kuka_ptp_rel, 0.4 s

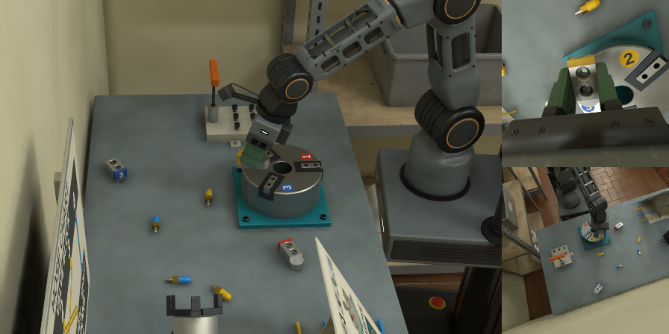R joints -22 6 114 -6 41 36, 473 154 138, 32 6 -95, -17 -98 -12, 28. Torso joints 442. Base. Camera 469 1470 1162, 0 -78 -63, -100 -4 5

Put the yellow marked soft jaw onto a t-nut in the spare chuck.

PTP_REL {A1 -0.48, A2 -1.90, A3 3.11, A4 -17.45, A5 8.90, A6 38.26}
GRIP(0.4)
